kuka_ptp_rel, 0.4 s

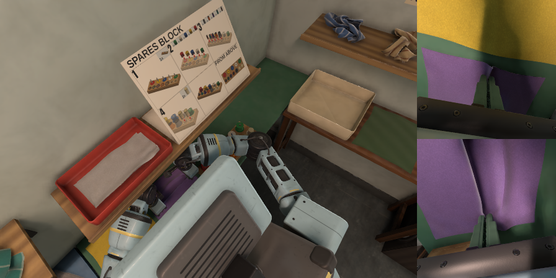R joints 116 36 -76 92 -97 98 -34, 571 -190 14, 0 1 -100, 100 -2 0, 2. L joints 120 8 -81 75 82 -96 -25, 572 2 13, 0 -1 -100, 100 -2 0, 2. Torso joints 262. Base. Camera 195 27 969, 38 -38 -84, -76 -64 -6

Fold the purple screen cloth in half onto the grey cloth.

R: PTP_REL {A1 0.12, A2 2.12, A3 0.20, A4 5.44, A5 -3.32, A6 -2.11, A7 2.66}
R: GRIP(0.0)
L: PTP_REL {A1 0.70, A2 1.81, A3 -0.27, A4 5.75, A5 -3.07, A6 1.33, A7 3.59}
L: GRIP(2.8)
